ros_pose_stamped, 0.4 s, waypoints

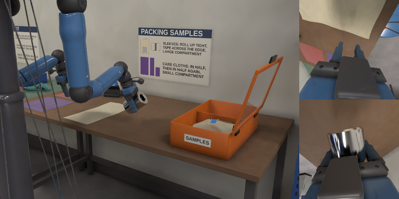R 472 -246 93, 26 -29 -92, 94 30 17, 84. L 363 147 135, 29 0 -96, -96 2 -29, 39. Base. Camera -782 -1145 560, 81 53 -27, 55 -84 0
right_pose: {position: {x: 0.4717, y: -0.2457, z: 0.0932}, orientation: {x: 0.589, y: 0.784, z: -0.039, w: 0.192}}
right_gripper: {position: 0.0844}
left_pose: {position: {x: 0.3634, y: 0.1474, z: 0.1347}, orientation: {x: -0.692, y: 0.707, z: -0.099, w: 0.105}}
left_gripper: {position: 0.0390}
base: {forward: 0.0000, left: 0.0000, turn_left: 0.000}

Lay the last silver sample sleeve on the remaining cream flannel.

right_pose: {position: {x: 0.5014, y: -0.0954, z: 0.0932}, orientation: {x: 0.676, y: 0.735, z: 0.054, w: 0.010}}
right_gripper: {position: 0.0744}
left_pose: {position: {x: 0.3345, y: 0.1343, z: 0.0880}, orientation: {x: -0.695, y: 0.716, z: -0.047, w: 0.051}}
left_gripper: {position: 0.0447}
